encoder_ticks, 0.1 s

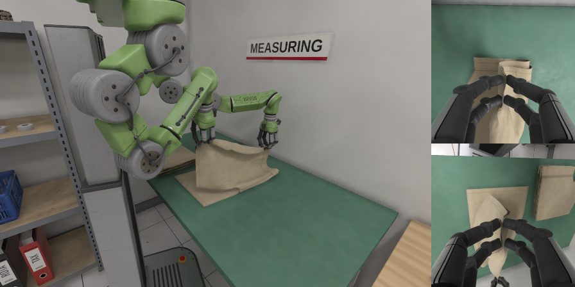R joints -32 -59 66 123 128 158 48, 237 -25 262, 4 33 -94, -27 91 30, 0, tips 18 -9 144, 18 7 144, -18 8 144, -18 -8 145. L joints -11 28 35 32 140 118 -102, 624 90 133, 0 0 -100, 28 -96 0, 0, tips 18 9 144, 18 -7 144, -18 -8 144, -18 7 144. Torso joints 795. Base. Camera 25 -747 566, 32 86 -39, 94 -34 1
1682,1376,2800,3446,3505,3840,2589,0,18,-9,144,18,7,144,-18,8,144,-18,-8,145,1921,2369,2449,2417,3642,3392,884,0,18,9,144,18,-7,144,-18,-8,144,-18,7,144,795,0,0,2048

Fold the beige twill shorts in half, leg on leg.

1717,1364,2788,3467,3521,3833,2567,0,18,18,127,18,-30,116,-18,-30,117,-18,31,116,1912,2384,2442,2411,3642,3393,892,0,18,-17,128,18,30,117,-18,29,117,-18,-30,116,795,0,0,2048
